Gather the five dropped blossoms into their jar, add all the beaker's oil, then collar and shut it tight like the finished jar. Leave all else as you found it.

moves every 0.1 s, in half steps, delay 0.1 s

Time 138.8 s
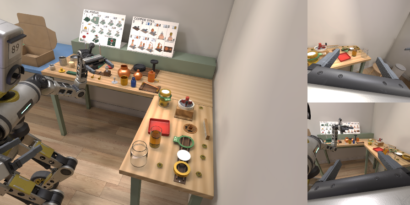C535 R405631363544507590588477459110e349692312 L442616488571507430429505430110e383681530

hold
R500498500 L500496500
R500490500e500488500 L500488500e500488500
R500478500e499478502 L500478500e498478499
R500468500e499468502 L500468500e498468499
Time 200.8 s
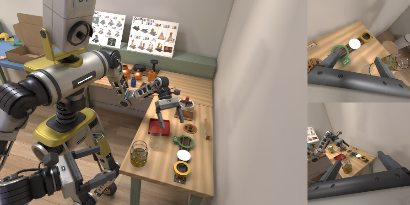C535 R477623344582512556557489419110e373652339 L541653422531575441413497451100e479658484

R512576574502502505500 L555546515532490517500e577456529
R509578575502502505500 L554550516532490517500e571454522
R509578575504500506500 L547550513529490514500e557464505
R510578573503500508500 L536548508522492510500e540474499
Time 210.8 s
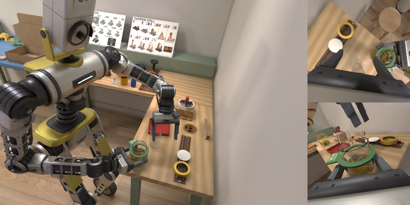C535 R503673394582518554555501417080e385662368 L532656400506594466402499479091e515629485

L588550519499480497500
L575550515499484497497
L551548509501488498500
L530536503500494500497
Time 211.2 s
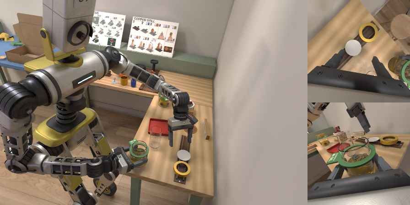C535 R503673394582518554555501417080e385662368 L550666404511594467406499466085e514630486

L512518499500498500500
hold
hold
hold
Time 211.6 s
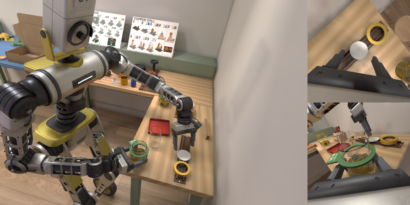C535 R503673394582518554555501417080e385662368 L552670404512594468406499465082e514631485

hold
L503518495
L504538486
L503546484501500498500
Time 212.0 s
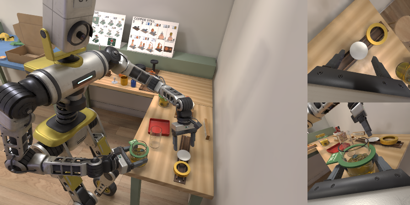C535 R503673394582518554555501417080e385662368 L553673403511594468406499465082e513632483

L505540485
L502524492
L501508498
L500500500
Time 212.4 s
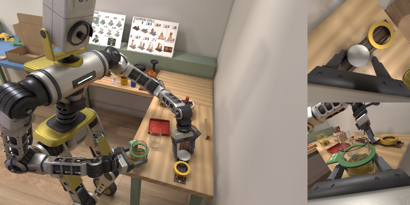C535 R503673394582518554555501417080e385662368 L553680401512594468406500465082e513634481

L500500500500500500497
hold
L500500500500500500497
hold
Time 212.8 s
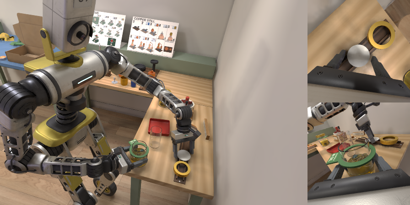C535 R503673394582518554555501417080e385662368 L554680401512594468406500465076e513634481

L500500500500500500497
hold
L500500500500500500497
hold
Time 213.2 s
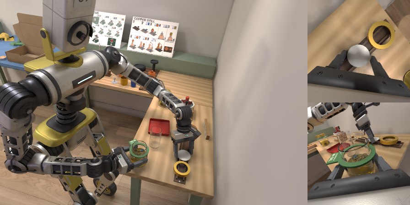C535 R503673394582518554555501417080e385662368 L554680401512594468406500465070e513634481

L500500500500500500497
hold
L500500500500500500497
hold
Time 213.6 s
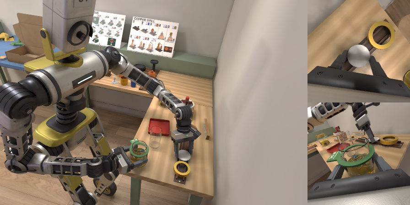C535 R503673394582518554555501417080e385662368 L554680401512594468406500465066e513634481

L500494500
L498470499500498500500
L494440499
L482418496500496500500
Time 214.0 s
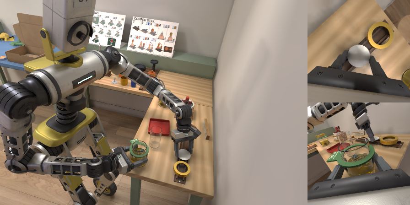C535 R503673394582518554555501417080e385662368 L553675400513594468407500464066e514632482

L465410495500492500500
L442418491500492500500
L424434489500492500500e502500490
L410456484499492502500
